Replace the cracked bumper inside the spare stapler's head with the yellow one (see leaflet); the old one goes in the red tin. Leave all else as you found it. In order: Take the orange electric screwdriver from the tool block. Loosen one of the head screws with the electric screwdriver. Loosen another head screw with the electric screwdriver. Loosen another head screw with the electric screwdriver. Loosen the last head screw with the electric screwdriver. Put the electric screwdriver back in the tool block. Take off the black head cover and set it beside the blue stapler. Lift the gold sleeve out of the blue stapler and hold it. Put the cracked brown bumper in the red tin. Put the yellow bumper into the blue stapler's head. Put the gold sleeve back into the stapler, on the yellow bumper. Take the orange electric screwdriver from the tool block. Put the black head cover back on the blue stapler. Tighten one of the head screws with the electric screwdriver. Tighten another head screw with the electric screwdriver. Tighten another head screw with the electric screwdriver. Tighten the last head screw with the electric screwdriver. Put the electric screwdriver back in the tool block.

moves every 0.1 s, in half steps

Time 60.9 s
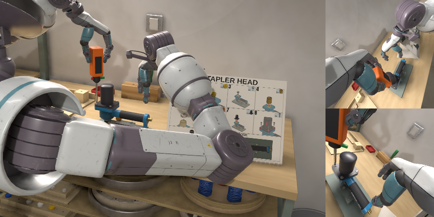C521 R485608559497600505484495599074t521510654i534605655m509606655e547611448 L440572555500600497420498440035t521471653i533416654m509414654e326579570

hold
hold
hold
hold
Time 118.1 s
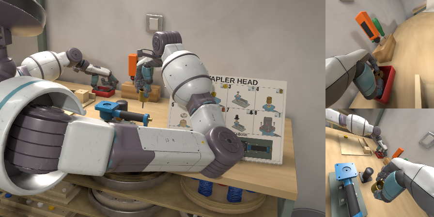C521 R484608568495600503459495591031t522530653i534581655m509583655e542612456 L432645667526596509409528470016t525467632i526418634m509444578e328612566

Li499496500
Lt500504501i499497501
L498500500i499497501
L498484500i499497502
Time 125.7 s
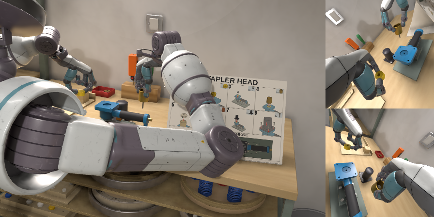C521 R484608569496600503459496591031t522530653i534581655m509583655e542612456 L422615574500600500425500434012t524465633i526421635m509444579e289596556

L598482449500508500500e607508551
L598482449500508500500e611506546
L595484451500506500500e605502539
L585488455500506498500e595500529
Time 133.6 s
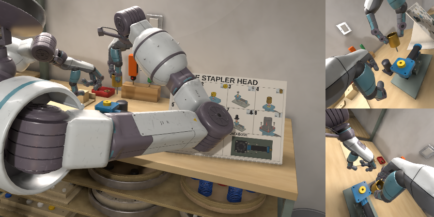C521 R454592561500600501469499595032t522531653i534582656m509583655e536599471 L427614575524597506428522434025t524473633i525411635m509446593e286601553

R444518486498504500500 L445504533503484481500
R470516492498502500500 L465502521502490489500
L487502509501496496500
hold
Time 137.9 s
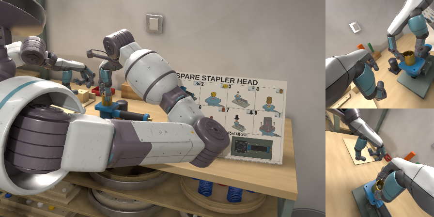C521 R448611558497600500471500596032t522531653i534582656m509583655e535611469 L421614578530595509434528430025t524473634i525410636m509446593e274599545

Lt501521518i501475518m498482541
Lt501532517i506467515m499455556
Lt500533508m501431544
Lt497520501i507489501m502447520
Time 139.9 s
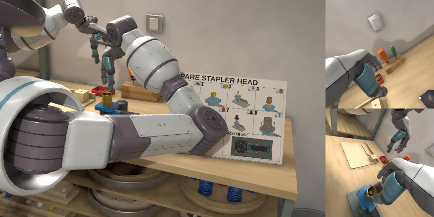C521 R450600565498600499471500596059t521518653i534597655m509598655e532604474 L436585623514599506461511409066t522486653i533399655m509399654e318588568

R538526591502502498500t500494500e484498521 L566480587496478511500t501486499i500507500m500508499e614460523
R534548583t500498500e486510513 L573488586498478511500t500498500i500501500m500501500e617458516
R529566564 L575488583498478509500m500499500e622458509
R519576545502500498500 L575486581498480509500e626456500
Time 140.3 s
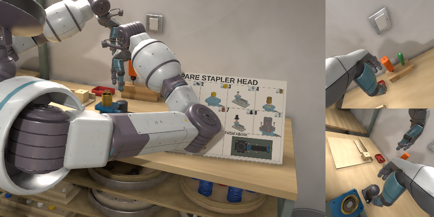C521 R457609583499600499471501596070t521513653i534603655m509604655e529606478 L450582641506600502475503403058t522480653i533402655m509402654e344578572

R512570528 L570488580500480508500e627456492
R505550515 L565492573499482506500e621452485
R503528506 L547506552501486506500
L526512532503492504500
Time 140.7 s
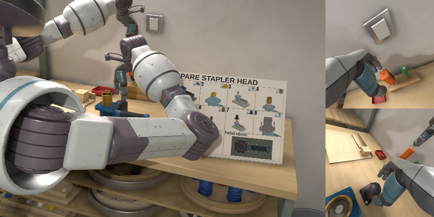C521 R459620587500600499471501596070t521513653i534603655m509604655e528611477 L463580655500600498487498401061t522483653i533401655m509401654e370569570

L509512515
L499506506504498499500
hold
hold
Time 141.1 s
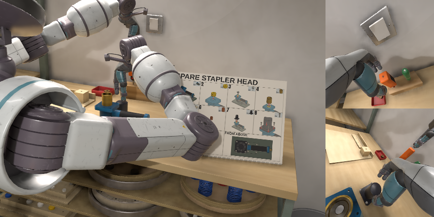C521 R459620587500600499471501596070t521513653i534603655m509604655e528611477 L464582657500600500489500401061t522483653i533401655m509401654e372569569

hold
hold
R500518500t500503500i500499500m500498500 L504512511t500498500i500502500m500501500
R500536502500498500500 L506526521t500497500
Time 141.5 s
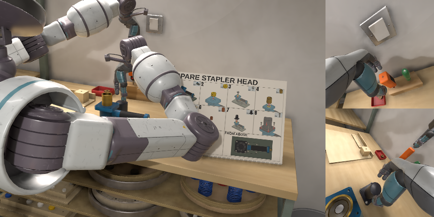C521 R459621587500600500471500596070t521513653i534603655m509603655e528612477 L464582658500600500489500401061t522482653i533401655m509401654e373569569

R503550504t500508500i499496500m500496499 L507544517t500490499i500505499m500505499
R502552502t500501500i500498500m500498500 L503552507t500499500i500501500m500501500
R500546500t500505500i500497500m500497500 L500556502
R498536500t500498500i500500499m499500500 L500552500m500499501
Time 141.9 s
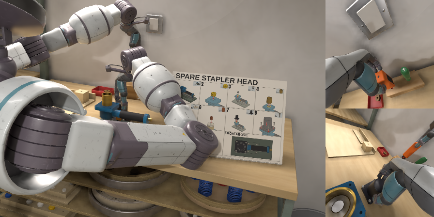C521 R459631587500600499471501596062t521518653i534600655m509600655e528617474 L466593660500600500489500401055t522478653i533404654m509403654e373575570

R500520500t500498500m500501500 L500544498
Ri500501500m500501500 L500534498t500501500
L498520500
hold
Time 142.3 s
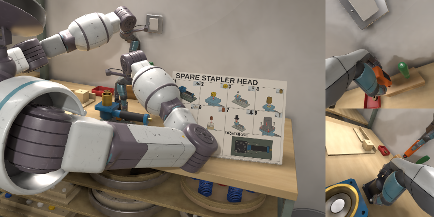C521 R459634587500600500470500596064t521516653i534601654m509600655e528619474 L465601660500600500489500401057t521480653i533403655m509403655e371580570

hold
hold
hold
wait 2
L502498498
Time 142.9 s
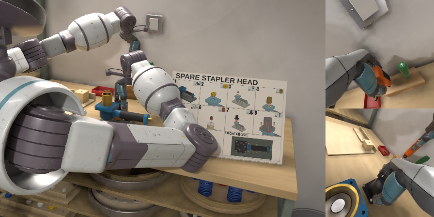C521 R459634587500600499470500596064t521516653i534601655m509600655e528619474 L465601660500600500489500401057t521480653i533403655m509403655e371580570

hold
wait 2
Rt500502500i500498500m500498500 Lt500498500i500502500m500502500
Rt500505500i500495500m500495500 Lt500495500i500505500m500505500
Rt500505500i500495500m500495500 Lm500505500
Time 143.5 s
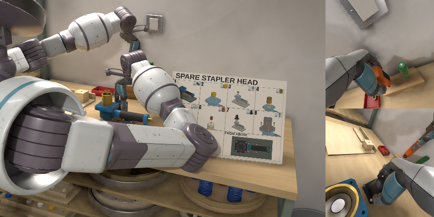C521 R459634587500600499470500596060t521518653i534599655m509598655e528619474 L465600660500600500489500401053t522479653i533405655m509405655e371580570

Rt500505500i500495500m500495500 Lt500496500i500505500m500505500
Rt500504500i500495500m500495500 Lt500496500i500505500m500505500
Rt500504500i500495500m500495500 Li500505500m500505500
Rt500503500i500495500m500495500 Lt500496500i500505500m500500499
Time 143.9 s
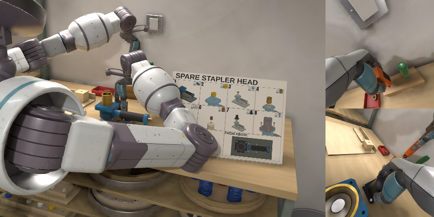C521 R459634587500600499470500596048t521523653i534591655m509591655e528619474 L465600660500600500489500401041t522473653i533412655m509411655e371580570

Rt500499500i500495500m500495500 L500500500t500496500i500505500m500499500
Rt500499500i500499500m500499500 Lt500496500i501500500
Rt501511498i499496499m500496498 Lt500495499i500503499m500504499
Rt502524495i499492498m500492497 Lt501485497i499509498m500509498
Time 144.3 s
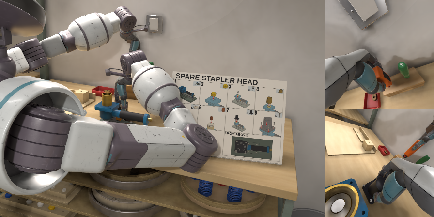C521 R459634587500600499470501596045t522524653i533589655m509589654e528619474 L465600660500600500489500401039t522471653i534413655m509411654e371580570

Rt502531493i499487497m499487496 Lt502475493i498515496m499514496
Lt502473492i498515496m499514496
Rt502529493i498485497m499486496 Lt503471492i498516496m499514496
L500496500
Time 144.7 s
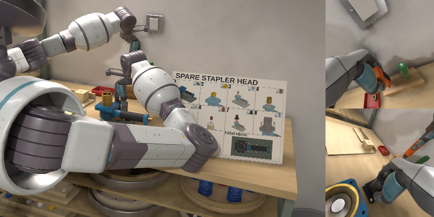C521 R459634587500600500470500596042t521526653i534589654m508589654e528619474 L465600660500600500489500401036t522470653i534414654m509413654e371580570

R496496499 L500480500e502482500
R493494497 L500460500e506470499
R491490494 L500442498
R493488493 L497438496
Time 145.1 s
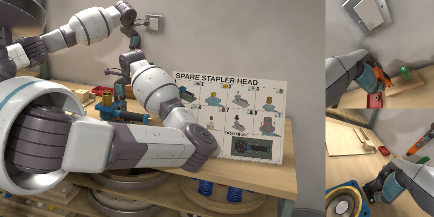C521 R458633586500600499470501596042t521526653i533589655m508588654e527619474 L466592660500600500489500401036t522470653i534415655m509413654e373575570

R493488497 L494436491500502500500
R496486499 L488438482500504500500
R498476498 L471454453500510500500
R497462496 L450472422500518500500e401516517
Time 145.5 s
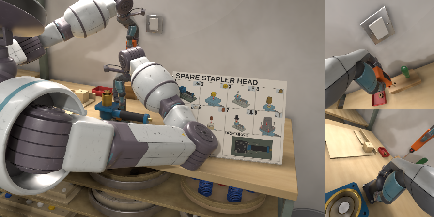C521 R458629586500600500470500596042t521526653i533589655m508588654e527617475 L462581653500600501484501401036t522470653i534415655m509413654e368571570

R495444493 L438484408500520498500e383526514
R494428489e506460511 L435486405498520498500e391528507
R495414483e507450513 L438492402498522498500e398528501
R496404480e505446515 L440494401498522500500e404524498
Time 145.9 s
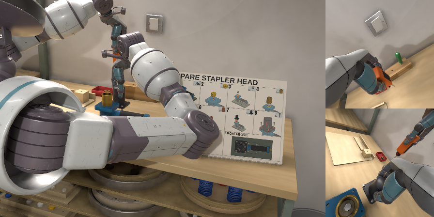C521 R456613584500600500471500596042t521526653i533589655m508588654e528609477 L448579633502600502469503405036t522470653i534415655m509413654e344577572

R492398479e501444518 L438496402498522500500e409522493
R490398480e499444518 L438498402496520501500e414520488
R492398477e497442517 L439498404496520499500e416516486
R490406471e498446513 L439500404498522498500e417516483
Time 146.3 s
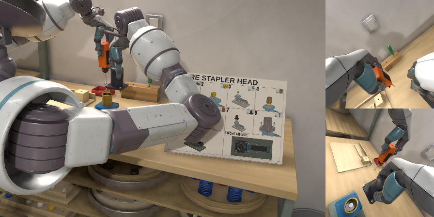C521 R455592579500600500471500596042t521526653i533589655m508588654e528597481 L435579612503600502455503411036t522470653i534415655m509413654e325582570

R482430448500500500500e508464498 L439508404498522500500e417520479
R474462426 L441522405498522500500e416522475
R474496415 L444536409496522499500e417524471
R475518421 L447548413496522499500e414526466
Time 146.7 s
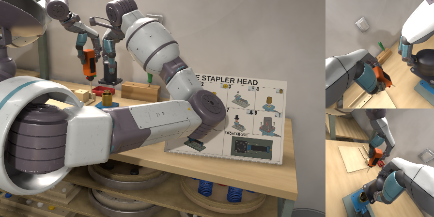C521 R450585563500600501471499596042t521526653i533589655m508588654e531593478 L423585592504600502441504420036t522470653i534415655m509413654e306586565

R482534448 L450554418498520500500e416526463
R491534475 L451552424498520500500e419520461
R498524492 L460542438498516498500e434514464
L471528457498512498500e454508472
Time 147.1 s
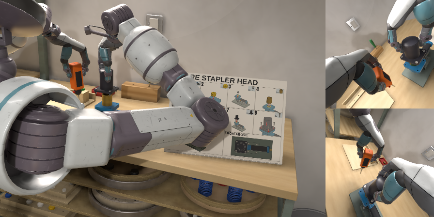C521 R448591558500600500471500596042t521526653i533589655m508588654e533598475 L413595578505600503431505428036t522470653i534415655m509413654e289591557

L485514476e479502486
Le493500495
R500500500
L502498500498500500500
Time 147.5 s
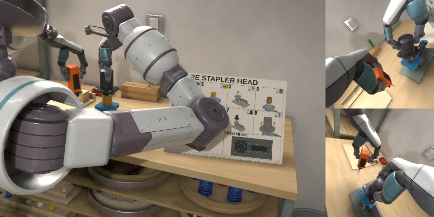C521 R448591558500600500471500596042t521526653i533589655m508588654e533598475 L412597576504600502430504429036t522470653i534415655m509413654e286591554

hold
hold
R502506500
R502514502
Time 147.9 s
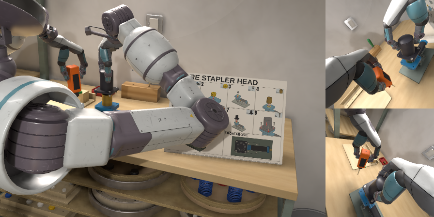C521 R448592558500600500471500596042t521526653i533589655m508588654e533598475 L412597576504600501430504429036t522470653i534415655m509413654e286591555

R502520502
R500522500
R500522498
R500518498
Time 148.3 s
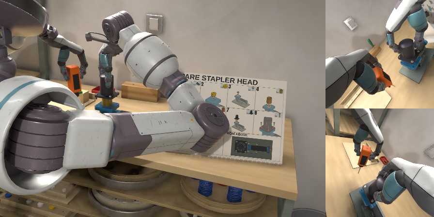C521 R448597558500600500471500596042t521526653i533589655m508588654e534601473 L412597576504600501430504429036t522470653i534415655m509413654e286591555

hold
R500502500
Rt501529493m501486496
hold
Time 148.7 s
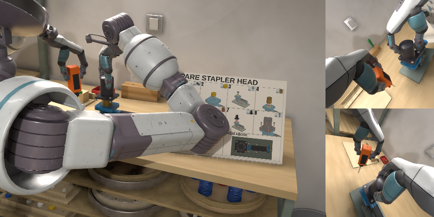C521 R448598559500600500470500596042t521526653i533589655m509589654e534602473 L412597576504600501430504429036t522470653i534415655m509413654e286591555

Lt502471492
hold
R500502498
R500512498
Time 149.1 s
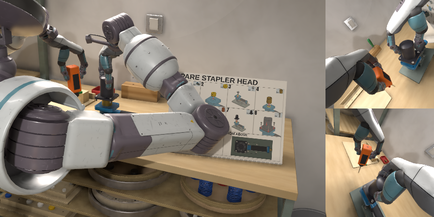C521 R448599558500600500470500596042t520526653i534589655m509589655e534602473 L412597576504600501430504429036t522470653i534415655m509413654e286591555

R500518500
R500520500
R500514500
R500506500
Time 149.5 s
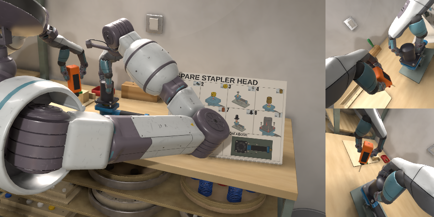C521 R448603558500600500470500596042t520526653i534589655m509589655e534605472 L412597576504600501430504429036t522470653i534415655m509413654e286591555

hold
Rt503529492
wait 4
R502500500500504500500
Rt504528493i498485496m499485495
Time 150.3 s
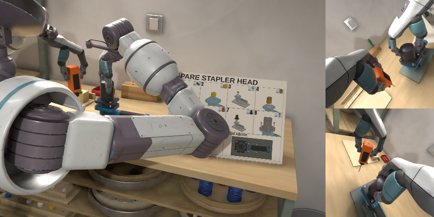C521 R448603559500600500472500596042t520526653i534589655m509589655e534605471 L412597576504600501430504429036t522470653i534415655m509413654e286591555

R502500500500502500500
hold
hold
hold
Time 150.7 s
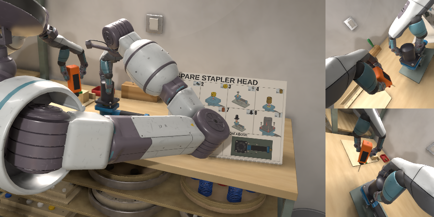C521 R449603559500600500472500596042t522526653i534589654m509589654e534605471 L412597576504600501430504429036t522470653i534415655m509413654e286591555

hold
R500500500
R500504500500498500500
R500512500
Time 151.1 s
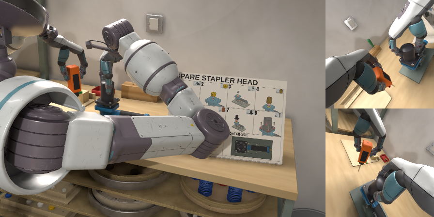C521 R449603559500600500472500596042t522526653i534589654m509589654e534606471 L412597576504600501430504429036t522470653i534415655m509413654e286591555

R500518500
R500516500
R500508500
R500508502
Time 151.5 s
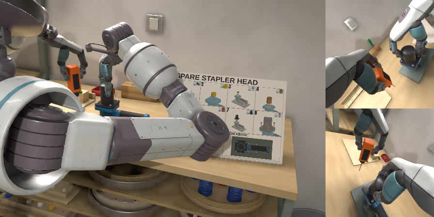C521 R448606558500600500471500596042t523525653i534589654m509588654e534607471 L412596575504600501430504429036t522470653i534415655m509413654e286591555

R502510502
Rt500530493m500488497
hold
hold
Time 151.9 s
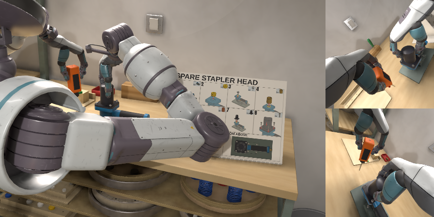C521 R448606559500600500471500596042t522525653i534588654m509588654e534608470 L412597576504600501430504429036t522470653i534415655m509413654e286591555

hold
R500504500t501522495i499489498m500490497
Rt500507499i500496499m500496499
Rt500499500i500501500m500501500
hold
Rt500499500m500501500
Ri500501500m500501500
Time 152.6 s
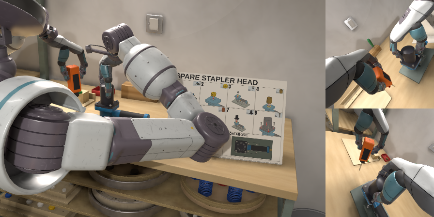C521 R448607559500600500472500596047t522523653i534590654m509590655e534608470 L412597576504600501430504429036t522470653i534415655m509413654e286591555

Rt500498500i500503500m500503500
Rt500494500i500508500m500508500
Rt500492500i500509500m500509500
Rt500495500i500506500m500506500
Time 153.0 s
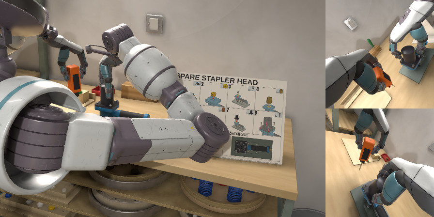C521 R448607559500600500472500596061t522517653i534598654m509598655e534608470 L412597576504600501430504429036t522470653i534415655m509413654e286591555

Ri500502500
Rt500501500
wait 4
Lt501471491m500513496
hold
hold
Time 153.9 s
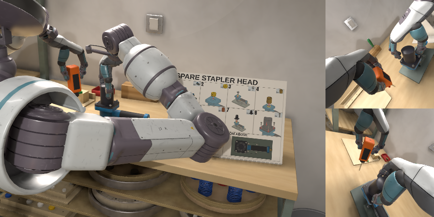C521 R448607559500600500472500596062t522517653i534599654m509599655e534608470 L412597576504600501430504429036t521470653i534415655m509413655e286591555

R500482500t500497500i500503500m500504500 Lt504460485i497522493m499519493
R500462500t500493500i500507500m500507500 Lt504458484i497523493m499521492
R502448498500500502500t500490500i500510500m500510500 Lt504456483i497525493m499522492
R503444495499502506500t500489500i500511500m500511500 Li497525492
